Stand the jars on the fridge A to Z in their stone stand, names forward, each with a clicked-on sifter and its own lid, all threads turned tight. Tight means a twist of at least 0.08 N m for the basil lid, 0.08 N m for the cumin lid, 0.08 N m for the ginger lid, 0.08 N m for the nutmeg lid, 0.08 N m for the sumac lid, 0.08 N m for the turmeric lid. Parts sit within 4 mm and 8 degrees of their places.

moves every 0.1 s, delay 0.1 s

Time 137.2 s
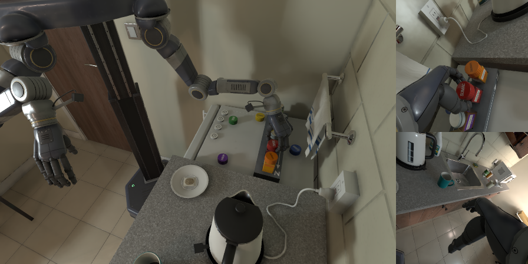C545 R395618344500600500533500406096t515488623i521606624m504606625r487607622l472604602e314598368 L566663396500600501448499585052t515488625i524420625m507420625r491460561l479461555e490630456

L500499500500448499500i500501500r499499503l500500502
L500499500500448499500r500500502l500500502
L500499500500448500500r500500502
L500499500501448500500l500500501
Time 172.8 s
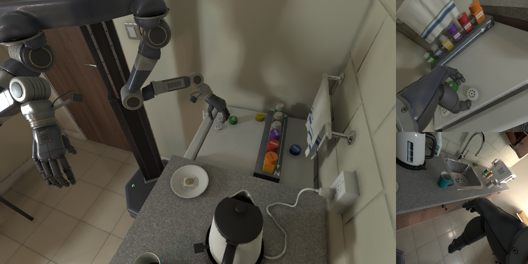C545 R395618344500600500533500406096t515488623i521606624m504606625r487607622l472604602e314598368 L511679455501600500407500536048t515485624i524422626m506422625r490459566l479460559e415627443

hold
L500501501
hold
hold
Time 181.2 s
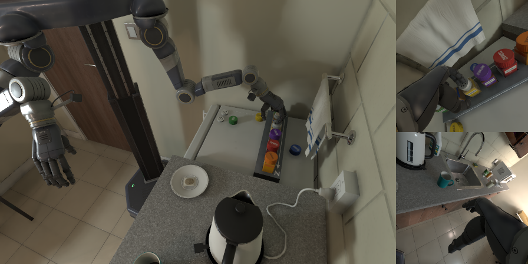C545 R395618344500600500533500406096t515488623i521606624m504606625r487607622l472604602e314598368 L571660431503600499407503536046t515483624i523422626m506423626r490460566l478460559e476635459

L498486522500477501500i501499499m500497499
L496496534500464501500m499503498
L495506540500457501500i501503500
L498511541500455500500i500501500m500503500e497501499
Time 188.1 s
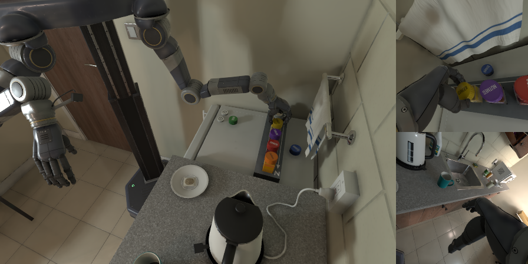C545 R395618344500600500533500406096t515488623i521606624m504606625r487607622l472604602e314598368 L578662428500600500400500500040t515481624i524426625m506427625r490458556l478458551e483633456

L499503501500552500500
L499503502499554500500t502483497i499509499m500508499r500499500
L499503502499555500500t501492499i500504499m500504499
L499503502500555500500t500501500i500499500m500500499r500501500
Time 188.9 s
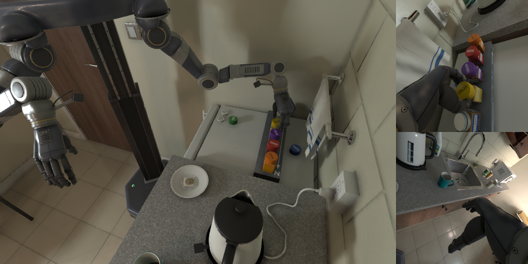C545 R396618344500600500533500406096t515488623i521606624m504606625r487607622l472604602e314599368 L579663428500600500478500597044t515484624i524424625m506424625r490458556l478458551e501621466

L497497501499451500500r500501506l500501503
L498498500500448499500m500498501
L500499500500448499500l501501505
L500499500500449500500r500500502
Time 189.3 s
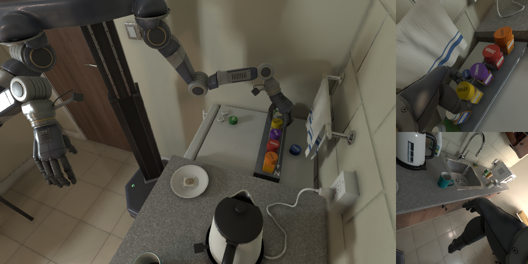C545 R395618344500600500533500406096t515488623i521606624m504606625r487607622l472604602e314598368 L578662429500600500424500566051t515487624i524420625m506420625r490459561l478459554e488630463

L500499500500450500500r500500502l501501504
L500499500500450500500r500500502
L500499501500449500500r500500502
L500499501501448500500r500500502e520490482
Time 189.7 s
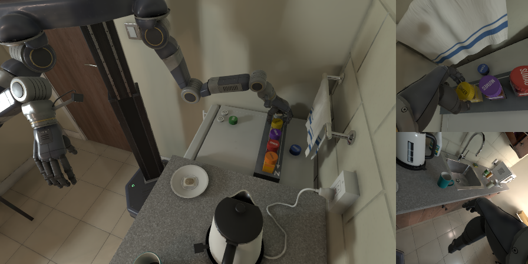C545 R395618344500600500533500406096t515488623i521606624m504606625r487607622l472604602e314598368 L578662428499600499400499496052t515487624i524420625m506420626r490459564l479461559e482633456

L500499500501447500500
L500499500501447500500
L500499500500447500500t500495500i500505500m500505500
L500498501500447500500
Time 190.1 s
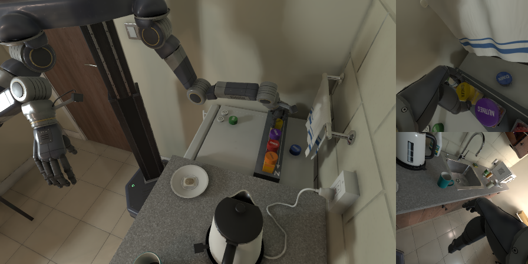C545 R395618344500600500533500406096t515488623i521606624m504606625r487607622l472604602e314598368 L578663428500600499432500427052t515487624i524420625m506420626r490459566l479461559e492628447

L499498500500459501500t500495500i500505500m500505500
L498498500501478501500t500502500i500505500m500506500
L498499501500504500500i500505500m500501500
L499500502500531500500i500505500e480523521
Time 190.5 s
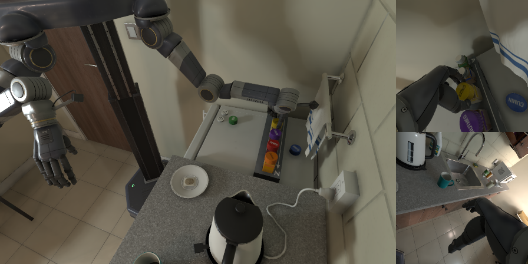C545 R395618344500600500533500406096t515488623i521606624m504606625r487607622l472604602e314598368 L578662428500600500484500401043t515484624i524426625m506425626r490459566l479461559e503617436

L499500502500548500500t500499500i499500500m500501499
L498500500500553500500t500491499i499502499m500505498r500500499
L498500500500553500500t501483498i499506499m500508498r500500497l500500498
L499500500500552500500t501480497i499509498m500509498l501500497
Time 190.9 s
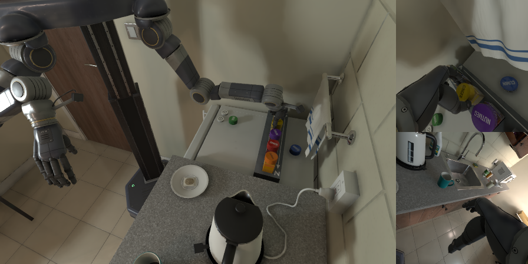C545 R395618344500600500533500406096t515488623i521606624m504606625r487607622l472604602e314598368 L578663429500600500431500428043t515485624i523428625m506427625r490459566l479461559e492628447

L499500500500552500500i499510498m499509498r500500497
L499500501499551500500t500481497i499511498m499511498r500500497l501499497e485506521
L499500502499550500500
L499500502499550500500m500510497r500500497l500500498
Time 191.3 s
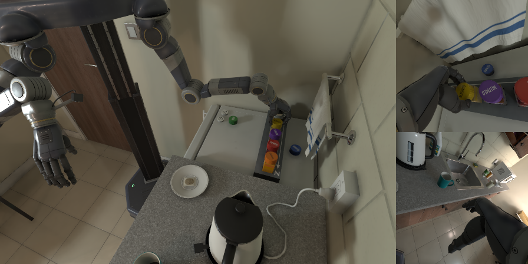C545 R395618344500600500533500406096t515488623i521606624m504606625r487607622l472604602e314598368 L578663428499600500400499497040t516483624i523428625m506428625r490460562l479461556e483633456

L499501501499551500500t500481496l500500498
L500501501500552500500r500499497l500500498
L500500502500553500500t500488498i500506499m500506498r500500499
L499500502500554501500t500498500i500501500m500501500r500500501l500500501
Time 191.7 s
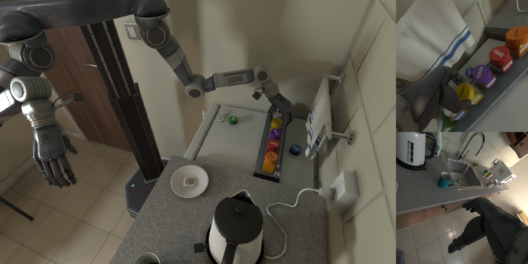C545 R395618344500600500533500406096t515488623i521606624m504606625r487607622l472604602e314598368 L578663428501600501425500567040t516484624i523429625m506429625r490459559l479460553e488630463

L499500502499547501500t500501500i500499500m500499500
L499499502499526501500t500502500i500497500m500498500
Lt500503500i500497500m500497500
L498499501500501501500t500505500i500493500m500493500r500500501l501500501
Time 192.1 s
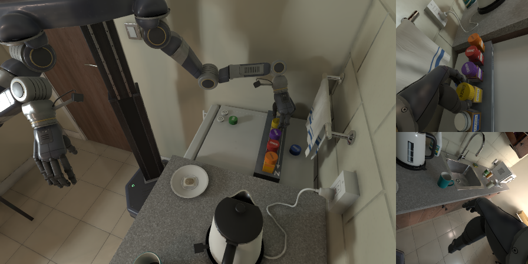C545 R395618344500600500533500406096t515488623i521606624m504606625r487607622l472604602e314598368 L579663428501600500478500598044t516485625i524426626m506426625r490460560l478460554e501621466

Lt499502500m500493500r500500503l500500502
Lt499500500r500500504l500500503
Lt499498500m500499500l500500503
L499499500500486500500r500500502
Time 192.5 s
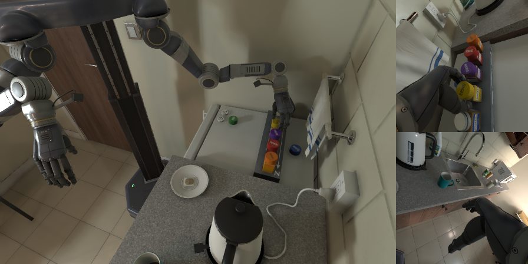C545 R395618344500600500533500406096t515488623i521606624m504606625r487607622l472604602e314598368 L578663428500600500479500598054t515488625i524420626m506419625r490460562l478460556e502620466

L499499500500465500500r500500502l500500502e471522499
L498499501500452500500r500500502
L498498501500448499500
L498498500500448499500l501501501
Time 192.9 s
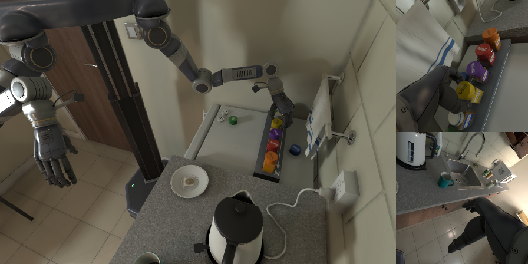C545 R395618344500600500533500406096t515488623i521606624m504606625r487607622l472604602e314598368 L578663429499600500440499580052t515487625i524420626m506419625r490460565l478460559e492628465

L499499500500449500500
L500500500500450500500
L500500500500450500500
L500499501500449500500e509496485
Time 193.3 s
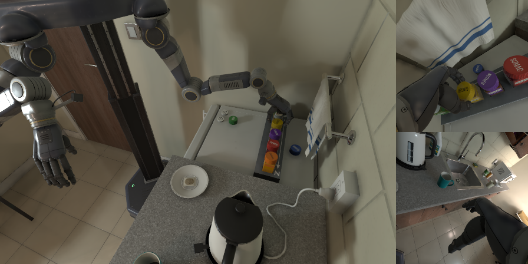C545 R395618344500600500533500406096t515488623i521606624m504606625r487607622l472604602e314598368 L578663428500600500401500516052t515487625i524420626m506419625r490460566l479461560e482633458

L500499501500448500500
L500499501501447500500
L500500500501447500500
L500499500501447500500t500495500i500505500m500505500
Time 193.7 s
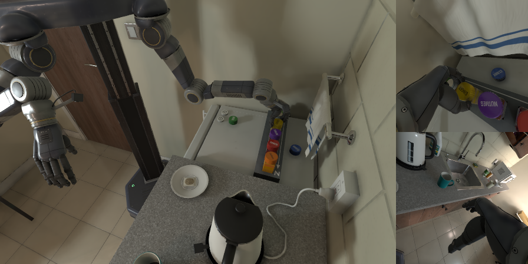C545 R395618344500600500533500406096t515488623i521606624m504606625r487607622l472604602e314598368 L578663429500600499418500443052t515487625i524420626m506419625r490460566l479461560e489630450

L499499500500447501500
L498498500500457501500t500500499i500505500m500505500
L498498501500476500500t500502500i500505500m500505500
L499499502500501500500i500505500m500505500
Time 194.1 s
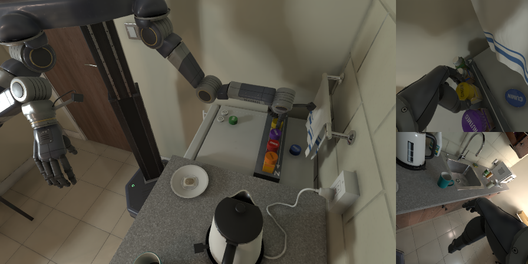C545 R395618344500600500533500406096t515488623i521606624m504606625r487607622l472604602e314598368 L578663428500600500478500403045t515484624i524424626m506424625r490460566l479461560e502618437

L499500501500529500500i500506500m500505500e483520520
L499501501500547500500t501496500i500502500m500501500
L498501500500552500500t501488499i499504499m500503499r500500498l500500498
L498500500500553500500t501481497i499507498m500506498r500500497l500500497
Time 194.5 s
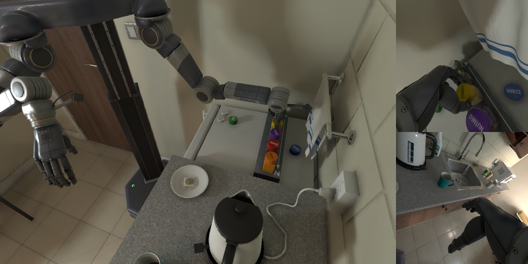C545 R395618344500600500533500406096t515488623i521606624m504606625r487607622l472604602e314598368 L579663429500600500448500414043t515487625i524429626m506429626r490460566l479461560e496624444

L498500500500553500500t500480496i499509497m500508497l501500497
L499500500500552500500t500480496i499512497m500510497r500500497l501499497
L499500501499551500500r500500497
L499500501499551500500r500500497l500500498e494503519
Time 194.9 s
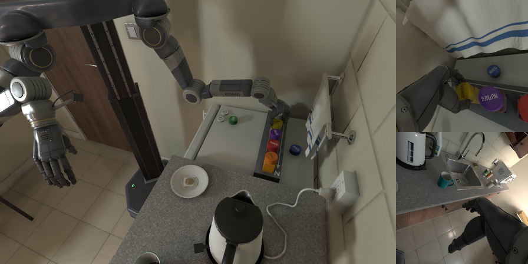C545 R395618344500600500533500406096t515488623i521606624m504606625r487607622l472604602e314598368 L578663428499600501403499476040t515483624i524428625m506428625r490460563l479461556e484632454

L499500501499550499500r500500497l500500498
L499500502499550500500
L500500502500551500500m500510497r500499497l500499498
L500500502500553500500t500487498i499508499m500507498r500500499l500500499
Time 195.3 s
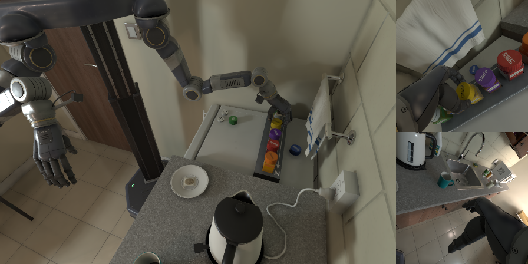C545 R395618344500600500533500406096t515488623i521606624m504606625r487607622l472604602e314598368 L578663428500600500413500549039t515483624i524428625m506429625r491460559l479460554e485632462

L499500502499553501500t500497500i500502500m500502500r500500501l500500501
L499500502499547501500t500501500i500499500m500499500
L499499502499528501500t500502500i500498500m500498500
L499499501500504501500t500503500i500497500m500497500
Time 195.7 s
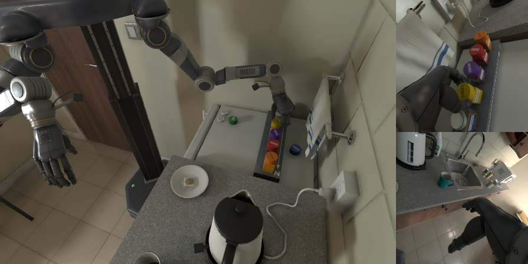C545 R395618344500600500533500406096t515488623i521606624m504606625r487607622l472604602e314598368 L578663428501600500470500595042t515484625i525427625m506428625r491460559l479460554e499623466

L499499501500475500500t500505500i500494500m500493500r500500501
L498498501500454500500t500502500m500493500r500500502l500501502e464525496
L498498501500447500500i499496500m500496500r500501503l500501504
L499498500500447499500t500499500r500501503
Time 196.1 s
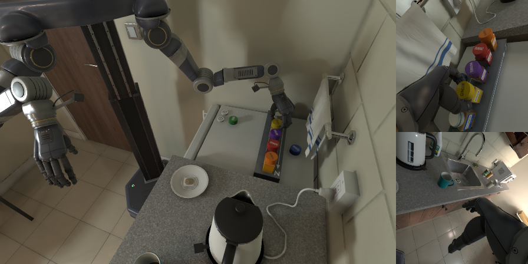C545 R395618344500600500533500406096t515488623i521606624m504606625r487607622l472604602e314598368 L578664429500600500445499583052t515488625i525421625m506421625r491460560l479460554e493627466

L500498499499447499500t500499500l500500503e475515476
L500499499500447500500r500500502e482510466
L500500501500447500500e490504462
L499500501500447500500r499500502l501500501
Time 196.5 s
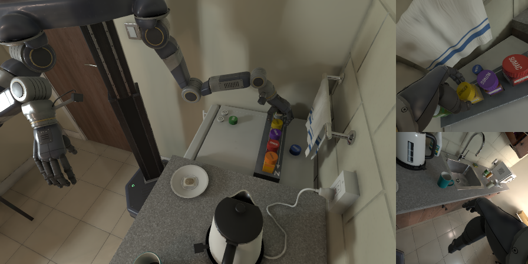C545 R395618344500600500533500406096t515488623i521606624m504606625r487607622l472604602e314598368 L578663428500600499402500519053t515487624i524419625m506420625r491461564l478461559e482634456

L499500501501446501500r499499501
L500499501501445501500t500497500i500503500m500504500r500499501
L500499500501443500500t500495500i500505500m500505500
L499499500501444500500t500495500i500505500m500505500r500500501
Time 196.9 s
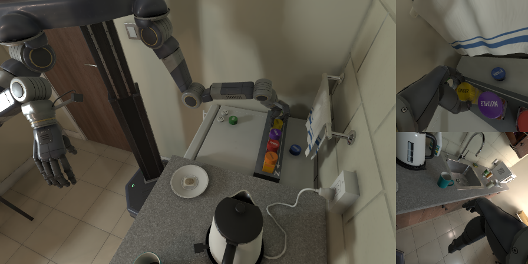C545 R395618344500600500533500406096t515488623i521606624m504606625r487607622l472604602e314598368 L578663429500600499418499443051t515487625i524420625m506421625r490460565l479461559e486631444

L499498499501463500500t500501500i500505500m500505500
Lt500502500i500505500m500505500
L498499500500498501500i500505500m500505500
L498499501i500505500m500505500
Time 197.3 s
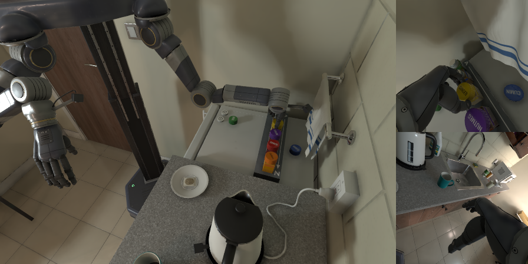C545 R395618343500600500533500406096t515488623i521606624m504606625r487607622l472604602e314598368 L579663428501600500459501409044t515486625i524427625m506427625r490460566l479461560e495623435

Lt501492499i500502499m500502499r500500499
Lt501484498i499504499m500504498r500500497l500500498
Lt502478496i499507498m500507497
Li499509498r500500497l501500497
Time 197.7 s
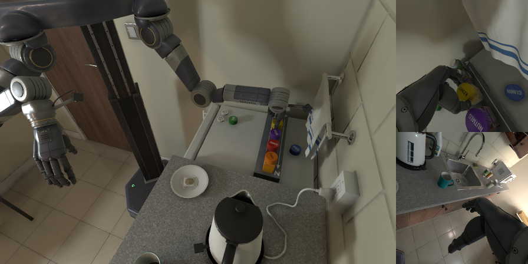C545 R395618344500600500533500406096t515488623i521606624m504606625r487607622l472604602e314598368 L578663429500600500459500409041t515485624i524428625m506429625r490460565l479461559e495623435

Li499511498m500511497r500500497
Lr500500497l501499497
L499499501500509500500m499510497r500500497
L499500501499529500500
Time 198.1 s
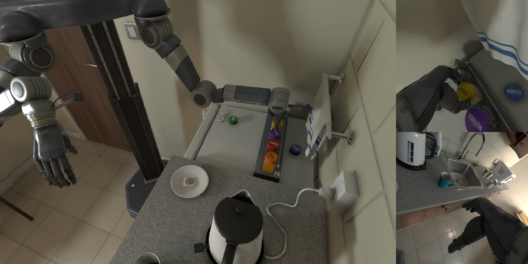C545 R395618344500600500533500406096t515488623i521606624m504606625r487607622l472604602e314598368 L578663428500600500459500409040t515483624i524428625m507429625r490460561l479461556e495623435

L499500501499544500500t501482497i499510498r500499497l500500498
L498500501500549500500m500509497l500500498
L498500500500550500500t500483497i499509498l500500498
L499501500500550500500r499499499l500499498
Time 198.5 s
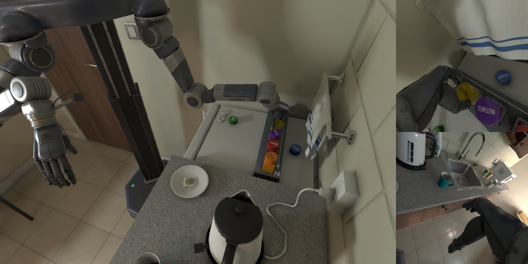C545 R395618344500600500533500406096t515488623i521606624m504606625r487607622l472604602e314598368 L578663429500600500417500444040t515483624i524428625m506429625r490460558l479460553e485631443

L499501500500550500500
L498500501500550500500
L498501501499551500500r500499499l500499499
L499501501499551500500e518493516
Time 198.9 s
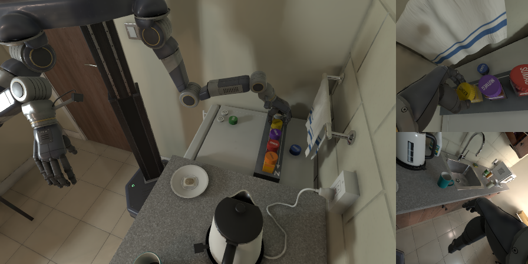C545 R395618344500600500533500406096t515488623i521606624m504606625r487607622l472604602e314598368 L578663428500600501401500516040t515484624i524428625m506429625r490459557l479459551e480634451

L499500501500550500500
L499500502500550501500
L499500502499546501500
L498500502499536501500t497483497m500507498r500499500
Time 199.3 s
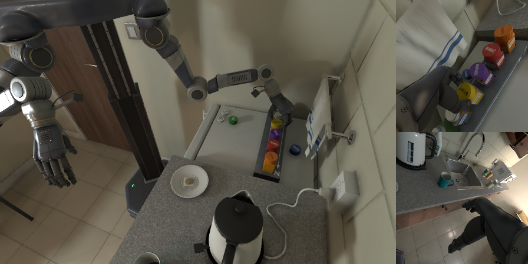C545 R395618344500600500533500406096t515488623i521606624m504606625r487607622l472604602e314598368 L579663428501600501438500579040t517484624i524428625m506430625r490458556l478458551e490629457

L497500501500524501500
L496500501500512501500t491484497i500511498
hold
L497499501500502501500t488485497
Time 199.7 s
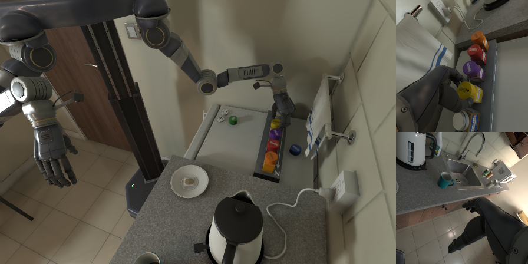C545 R396618344500600500533500406096t515488623i521606624m504606625r487607622l472604602e314598368 L579664428501600500470501596038t522483624i523427625m505431625r490457556l478458550e499624459

hold
hold
Lt497490498i499508498m501504499
Lt501497500i500502500m500501500
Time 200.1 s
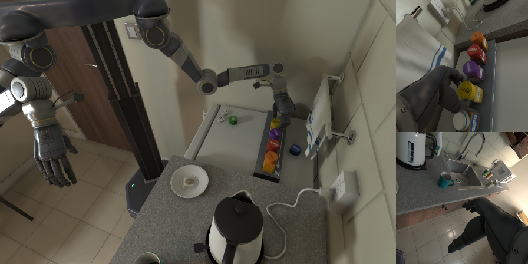C545 R395618344500600500533500406096t515488623i521606624m504606625r487607622l472604602e314598368 L579663428501600499471501596038t514482624i524427625m505431625r490457556l478458550e499623459

L496498501t503501500i500499500m500499500
L496496501t502501500
L494488504500497501500t501502500i500499500m500498500
L490480509500491500500t500503500i500498500m500497500
L478483521500479500500t500503500i500497500m500497500
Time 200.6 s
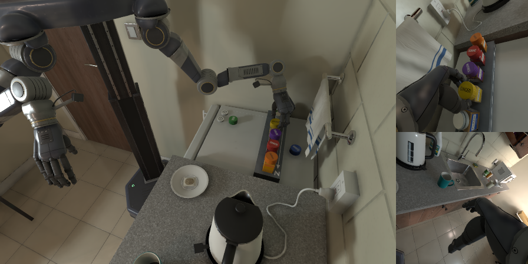C545 R395618344500600500533500406096t515488623i521606624m504606625r487607622l472604602e314598368 L578661429500600500470500595042t516484624i524425626m505430625r490457556l478458550e499624459

L466492532500468501500t500501500
L459500540500461500500t500499500m500496500r500502502l500501501
L457506543500457500500t499498500m501496500r500501504l501502505
L455510544500455501500l500502504
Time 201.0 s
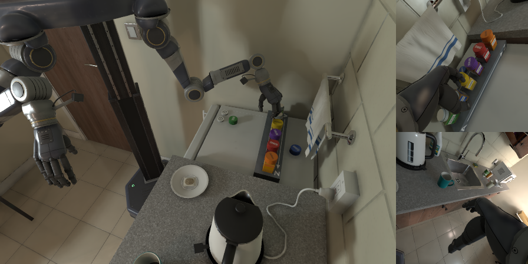C545 R395618344500600500533500406096t515488623i521606624m504606625r487607622l472604602e314598368 L566657441501600500433501574047t516486624i524422626m505426625r490458557l478458551e480634459

L455511545500455501500r500501506l500500504
L456511545500455500500m501499500r500501505l500501504
L456511545501454500500r500501505l501501504
L456513545501455501500r500500502
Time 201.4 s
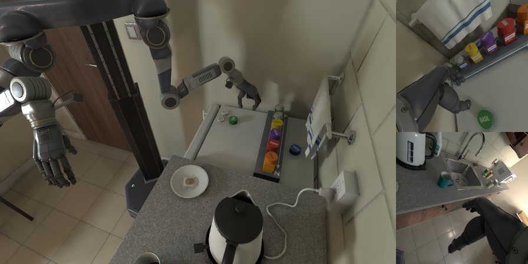C545 R395618344500600500533500406096t515488623i521606624m504606625r487607622l472604602e314598368 L547662460501600499401501516047t515485624i524422626m506423625r490460563l478460556e451639455

L456516545500455501500r500500501e456491487
L462526540500460500500l500500501
L470536531500468500500
L481537520500480501500i500501500
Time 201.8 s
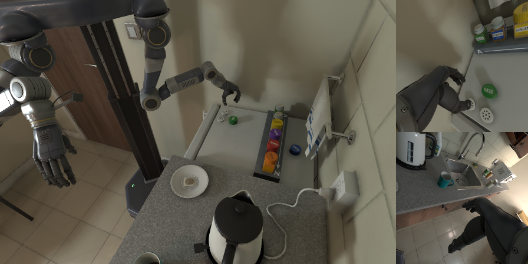C545 R395618344500600500533500406096t515488623i521606624m504606625r487607622l472604602e314598368 L528669479501600499412500453047t515485624i524422626m507422625r490460566l479461559e431635449

L491530510501491501500
L497519504501497500500
L499510502
L500504501
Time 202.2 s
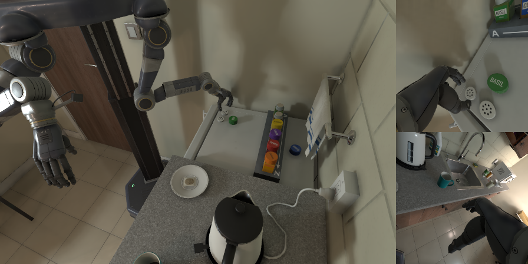C545 R395618344500600500533500406096t515488623i521606624m504606625r487607622l472604602e314598368 L523682484500600500422500437047t515485624i524422626m507422625r490460566l479461560e427633448

hold
hold
L500500501
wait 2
L500501501
hold
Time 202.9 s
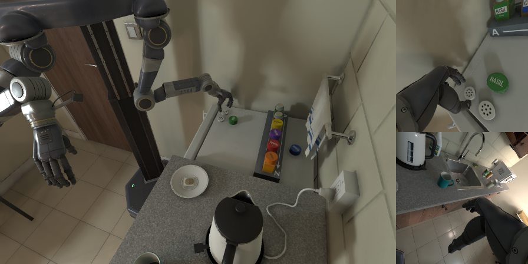C545 R395618344500600500533500406096t515488623i521606624m504606625r487607622l472604602e314598368 L523683484500600500422500437047t515485624i524423626m507422625r490460566l479461560e427633448

hold
L501509501
L501517501t500496500i500505500m500504500
L500518501t500495500i500506500
